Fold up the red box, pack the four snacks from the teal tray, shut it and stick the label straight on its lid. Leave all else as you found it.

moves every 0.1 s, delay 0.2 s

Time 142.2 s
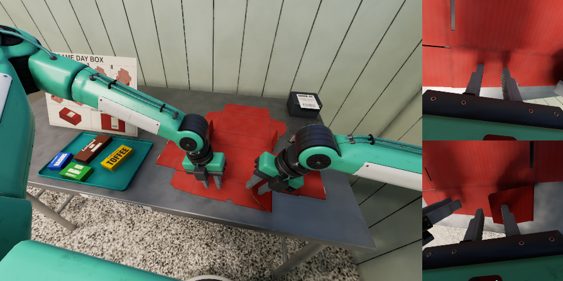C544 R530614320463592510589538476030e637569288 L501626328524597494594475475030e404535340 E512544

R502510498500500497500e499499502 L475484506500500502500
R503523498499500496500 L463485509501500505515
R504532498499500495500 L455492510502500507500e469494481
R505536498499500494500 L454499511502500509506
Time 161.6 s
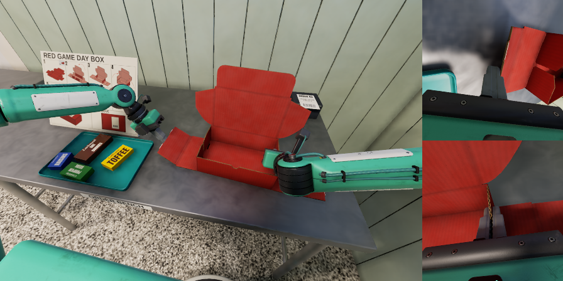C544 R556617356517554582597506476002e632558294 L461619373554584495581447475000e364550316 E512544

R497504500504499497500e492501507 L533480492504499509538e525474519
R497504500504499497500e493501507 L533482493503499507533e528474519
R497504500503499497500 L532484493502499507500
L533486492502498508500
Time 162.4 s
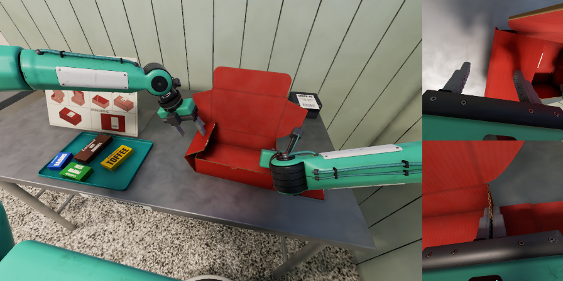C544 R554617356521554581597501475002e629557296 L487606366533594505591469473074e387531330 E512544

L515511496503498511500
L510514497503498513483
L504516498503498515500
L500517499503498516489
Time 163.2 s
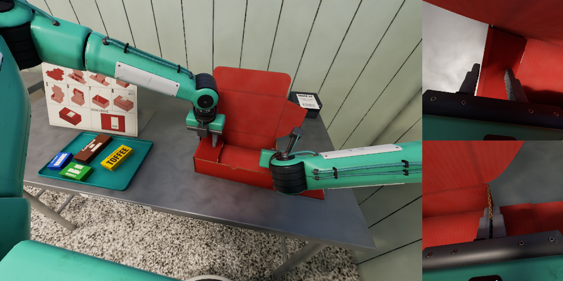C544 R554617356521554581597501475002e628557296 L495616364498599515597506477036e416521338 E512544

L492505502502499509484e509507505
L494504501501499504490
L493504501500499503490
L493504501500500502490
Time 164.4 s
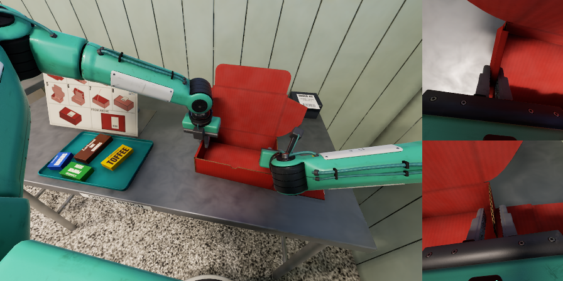C544 R554617356520553582597500476025e629557296 L493617365504599514597499475009e407527338 E512544

R499502496500500500500 L500504499499499500500
R499499494498500500500
R497489490496500501500
R496478486493500502494
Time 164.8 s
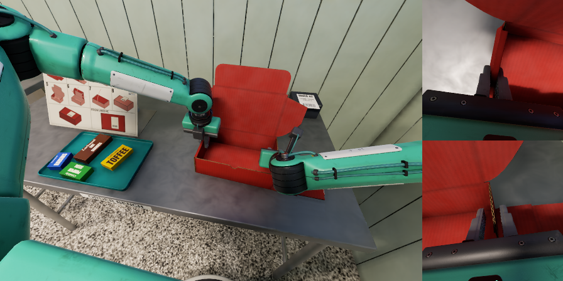C544 R554617356520555581597500476025e629556296 L493617364504599515597500474008e407527338 E512544

R504468481486498506500e518472478 L500504499
R515467478478496511493
R534476479473494517500
R549490483472492521488
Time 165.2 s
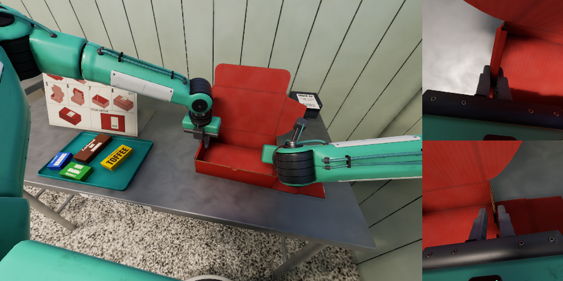C544 R555608349515568571597502478012e636547287 L493617364504599514597500475008e408527338 E512544

R560502485474491524500 L500504499499499499500
R563512485477491525500 L499504499499499497500
R562522486483493524500e523525440 L498504499498500495500
R558528488488495521500e515521452 L497504499498500494500
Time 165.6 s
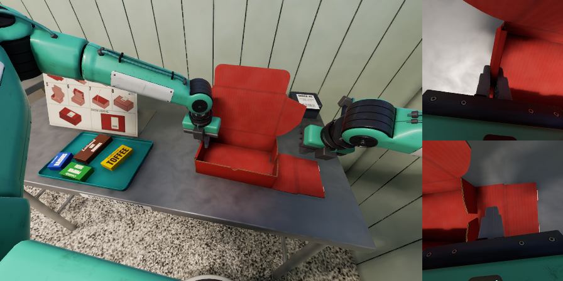C544 R575605342484590540596524484000e654552255 L493617365504599514597500476008e406528338 E512544

R545525490492497516500 L497504499498500494500
R531518493495498511500 L498504499498500495500
R515509496497498505500 L498504499
hold
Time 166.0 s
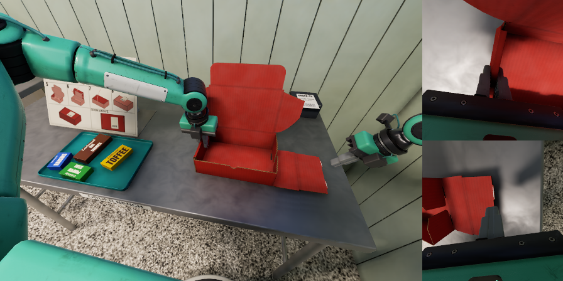C544 R597615338456587524586548485000e658559240 L492617365511599512597493475008e401530337 E512544

hold
hold
hold
hold
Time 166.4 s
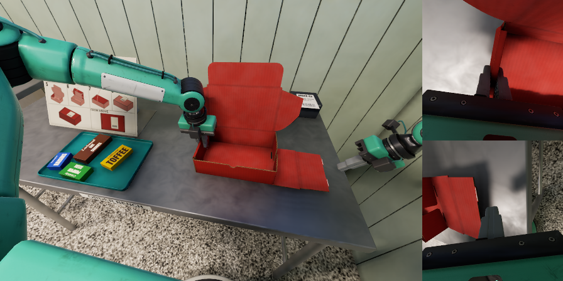C544 R600617337453586522585550485000e659560239 L492617365512599512597492475008e401530337 E512544

hold
R498499500
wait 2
R499499500
hold
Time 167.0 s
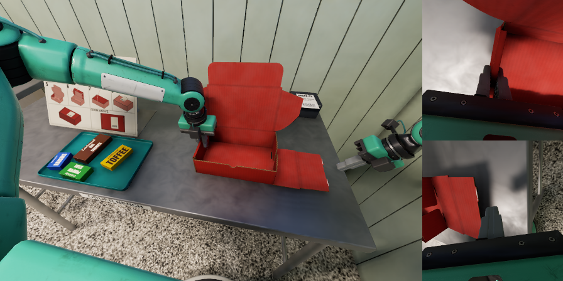C544 R600616337454586522585550485000e659560240 L492617365512599512597492475008e401530337 E512544

R498504500499500500500
R496512500497500501500
R494518501495500501500
R493520501494500501500
R489515502496500501500
R482508503499500502500
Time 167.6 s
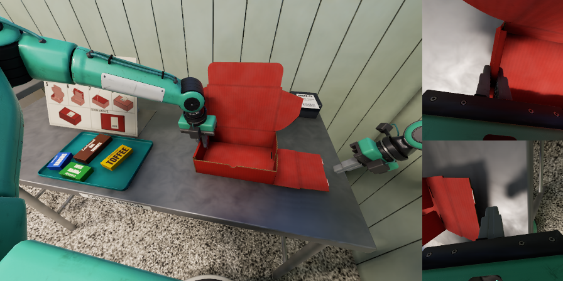C544 R598622338453586517585550483000e658561244 L492617365512599512597492475008e401530337 E512544

R475498505501500502500
R473490506503500502500
R472482507505500501500e497493511 Le503499501
R471476507507500500500 L501504498500500501500
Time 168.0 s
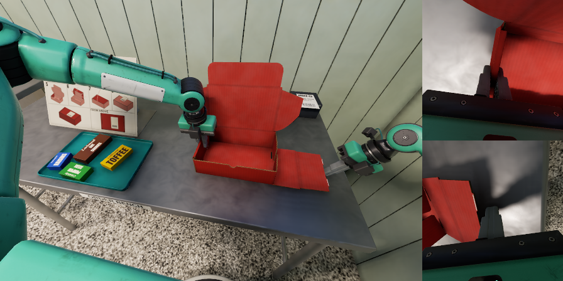C544 R590624340450585516583552482000e657562249 L492617365512599512597492475008e401530337 E512544

R468475508506500496521 L504504498500500500500
R470477508503501491500 L504504498500500500500
R470478508500501489540 L502504498500500502500
R469481508499501491540 L502504498500500503500
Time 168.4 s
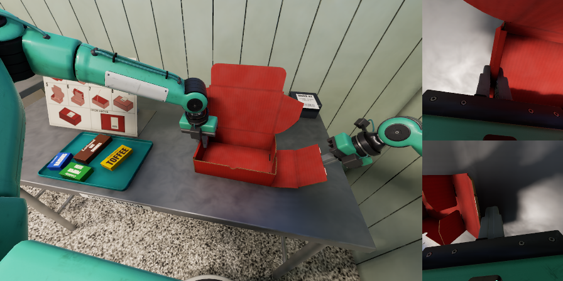C544 R579616343454585523585550485000e655557255 L492617365507599513597496476008e405527338 E512544

R468483508498501493540e483481535 L502504498500500502500
R467485507498501493540e480481536
R467489507498501492535e477481537
R467494507498501491500e474483538 L500504499
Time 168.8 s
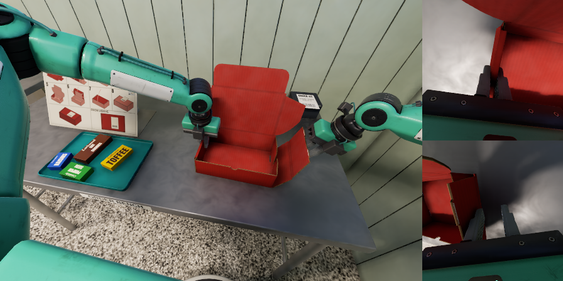C544 R567608346465591522591539483050e648550269 L493617364503599514597500476008e408526338 E512544

R470499506498501491500e472483536
R473505504498501491500e473489533
R480510503498501490491e475493529
R486513502497502489500e474492527
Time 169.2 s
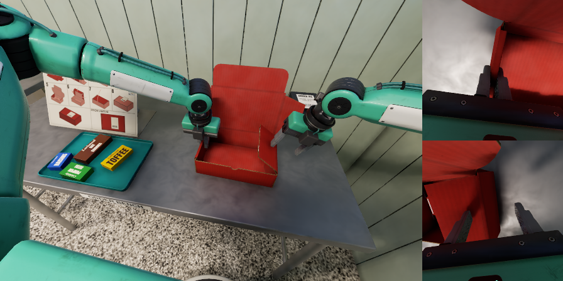C544 R554606349478596519595526480074e637542284 L493617365503599514597500476008e408526338 E512544

R492515501496502487486
R497517500496502485500
R502520499496502484488
R503522499496502486500
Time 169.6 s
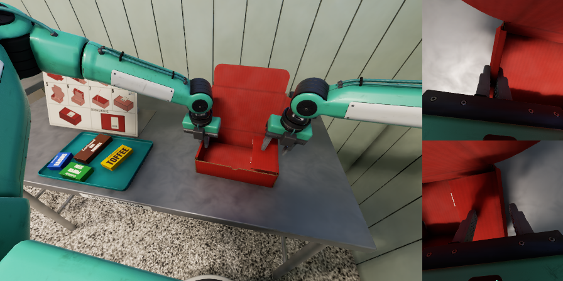C544 R549611350495599515597508477054e627538294 L493617365503599514597500476008e408526338 E512544

R506517499497502487492
R509510498497502486500
R509505498498501488483
R507502498
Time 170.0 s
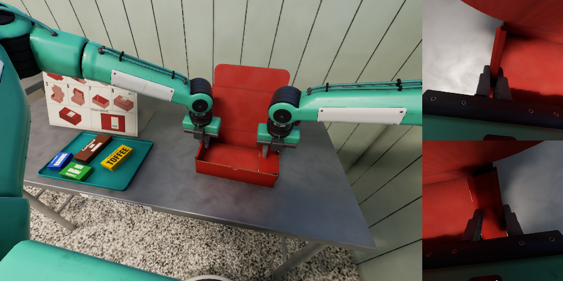C544 R551618350515598510596488474035e618537301 L493617364503599514597500476008e408526338 E512544

R505502498499500498490
R505502498499500498490
R504503499500500501491
R501503499501499507492e511504493
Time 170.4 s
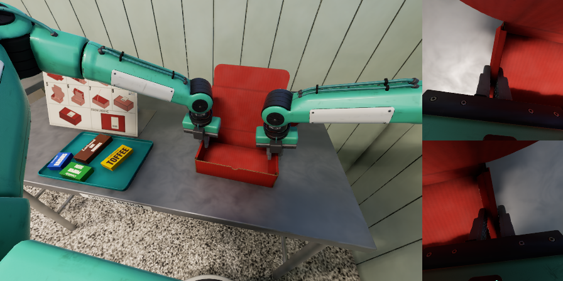C544 R553618349522597509595481474016e618537301 L493617365503599514597500476008e408526338 E512544

R500503499502499511493
R499503500502498511494
R499502500502498508495
R499502500501499504495
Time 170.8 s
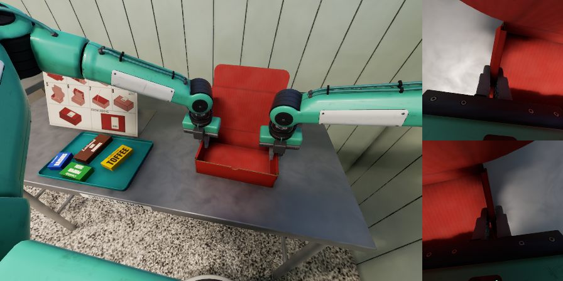C544 R552618349509599513597495475010e625539296 L493617365503599514597500476008e408526338 E512544

hold
hold
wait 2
R500505500505500499508 L501508500505500498508
R501509502510500497500 L501511501511500497500
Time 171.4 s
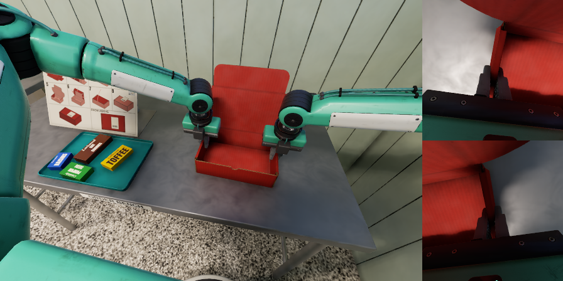C544 R552618349503599514597500476008e626540295 L493617365503599514597500476008e408526338 E512544

R501513503516499496500 L501514502515500496508
R501514503516499496508 L501515502516500496500e497511503
R501515503515499496500 L501513502515501496500e493519505
R501513502513499497500 L501512501513501496500e495519505
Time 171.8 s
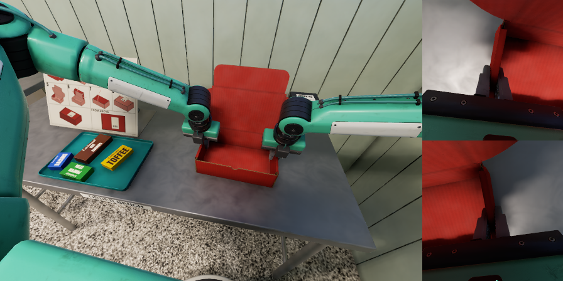C544 R552620351507595530597500476009e627541295 L493620366507595530597500476009e407527339 E512544

R500514501508499498500 L501513500508501497500
R500515499 L501515498503501499500
R500516499e498507504 L501515498
R500516499500500500524 L500516499500501500524
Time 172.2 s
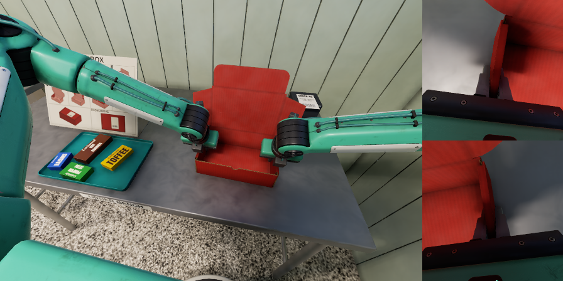C544 R553624352511589544597500476010e627543296 L494624367511589544597500476010e406532340 E512544

R501516499500500498500 L499516499501500501500
R503515499500501495525 L498515500502499503531
R506515499500504491500 L495515501504496507500
R508516498500506488500 L492516502505494511500e521509509
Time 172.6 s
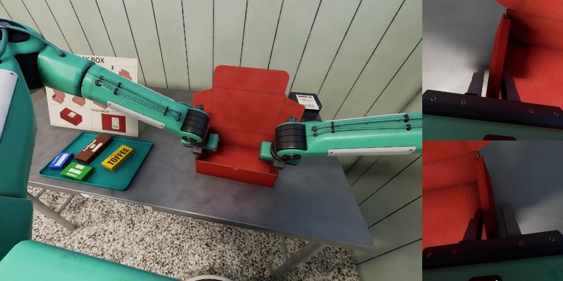C544 R553627352511590542597499475044e626543297 L494626367509590543597501476044e407533341 E512544

R508517499500506487500 L492517502506494511500e521514510
R509518499500506488500 L492518503506494510500e520516510
R509519499501505490500 L492519503505495508500e517515509
R508518499 L493518503
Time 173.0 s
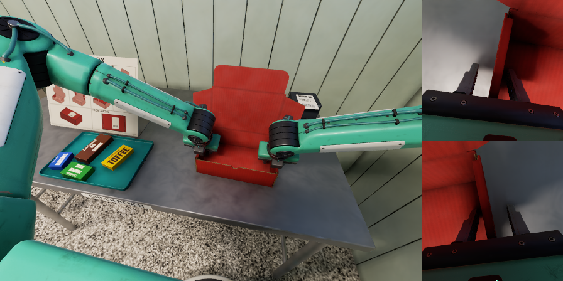C544 R554626352522590538595489471049e621541302 L492626368498589545597512480048e412534344 E512544

R506512500502502497500 L495512503503498502500
R504505501502499501497 L497505502502501498497
R499498502503496506500 L502498501500504493500
R496493503504494510500 L505493501499506489497
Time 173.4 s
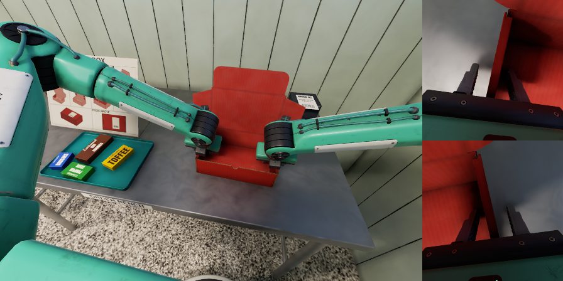C544 R554626351523589539595489470047e622541300 L492626367498589546598511482047e410535343 E512544

R496493502504495508500 L504493500500505491500
hold
R499498498502499500497
L500499499
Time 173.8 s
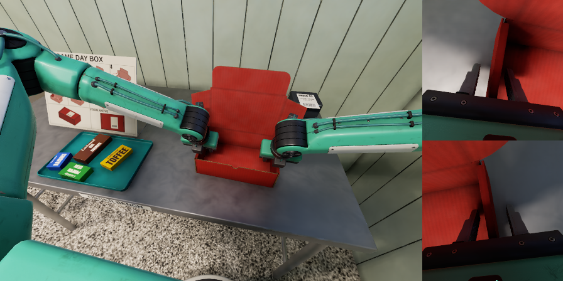C544 R553624351511589543597500475045e627542295 L494623366511589544597500476042e403536339 E512544

R500500500500500500500
L500500499500500500497
hold
hold
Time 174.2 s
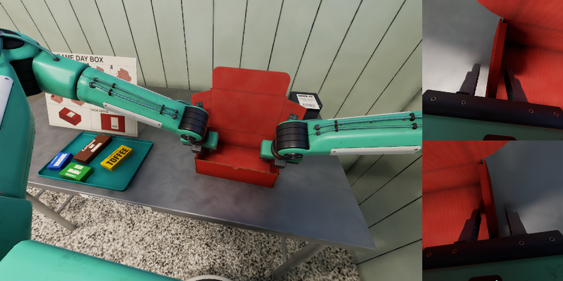C544 R552624351511589544597500476042e627542295 L494623366511589544597500476042e403536339 E512544

R500500499500500500497
hold
hold
R501500499 L499500499
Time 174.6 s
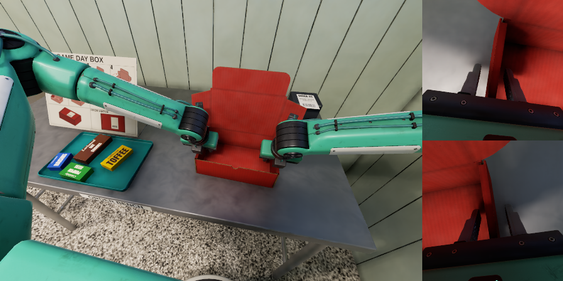C544 R552624351511589544597500476039e627542295 L494623366511589544597500476039e403536339 E512544

R502500498
Re499499500 L499501499
R500500499
hold
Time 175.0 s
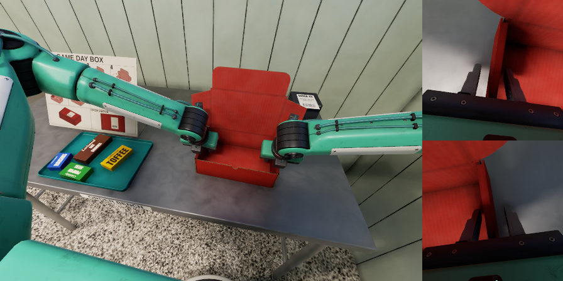C544 R553624351511589544597500476039e627542294 L493624366511589544597500476039e402537339 E512544

hold
R499490494 L498487494e499490496
R498479489 L496474487
R496468483 L494462481499500500500
